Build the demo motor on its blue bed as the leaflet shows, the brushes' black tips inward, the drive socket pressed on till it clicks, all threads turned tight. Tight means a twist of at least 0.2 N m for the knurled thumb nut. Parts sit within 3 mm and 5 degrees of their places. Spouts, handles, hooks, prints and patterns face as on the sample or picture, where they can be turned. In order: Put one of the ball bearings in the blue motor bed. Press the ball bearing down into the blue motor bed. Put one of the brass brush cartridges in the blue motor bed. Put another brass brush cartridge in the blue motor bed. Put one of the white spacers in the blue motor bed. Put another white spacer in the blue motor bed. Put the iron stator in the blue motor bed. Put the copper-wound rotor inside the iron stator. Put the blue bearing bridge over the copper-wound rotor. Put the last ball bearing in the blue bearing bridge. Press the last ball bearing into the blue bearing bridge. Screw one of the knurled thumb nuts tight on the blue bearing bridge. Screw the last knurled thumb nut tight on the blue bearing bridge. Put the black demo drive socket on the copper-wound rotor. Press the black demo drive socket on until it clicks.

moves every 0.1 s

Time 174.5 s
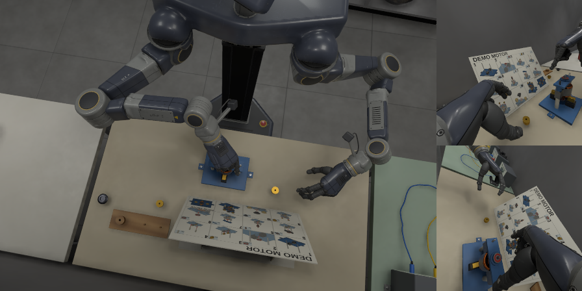C574 R503742309498600498563500422071t515488623i515604624m506543575r490540566l478539560e409701337 L570751292438578505548532582072t515497625i523410625m506410626r490459566l479461560e634729384

R485505494497503497500t500516501i500488501
R474510490493506495500t500515501i500488501
R465514485491508493500t500512500i500491499
R459516483491509493500t500513500i500491499e471527548
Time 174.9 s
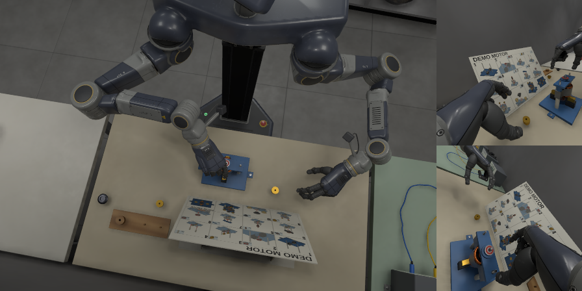C574 R493746303505599489556489418047t515505624i515590626m506543575r490540566l478539560e400710349 L570751292438578505548532582072t515497625i523410625m506410626r490459566l479461560e634729384

R457516481491510495500t500514500i500489500e477525548
R458517480493510496500t500505500i500488500e485523543
R459517480496510497500t500503500i500495500e489518537
R459517479499511499500t500502500i500496500e493511526
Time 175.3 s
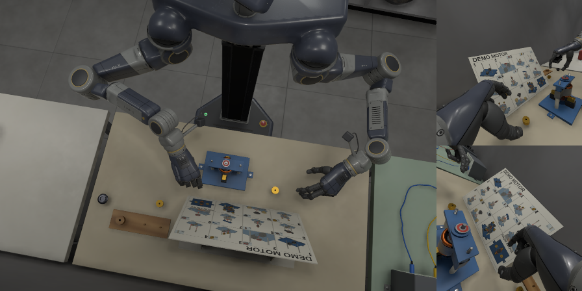C574 R475753294509597479542477412031t515515624i515578625m506543575r490540566l478539560e392719368 L569751292438578505548532582072t515497625i523410625m506410626r490459566l479461560e634729384

R459517479501511501500e496506517
R460517478504511502500t500500499m500500499e498499506
R460518478507511502500t501508499i501491499m500500498r500500498l500500499
R461520478510511502500t500503500i500496500m500500499r500500499
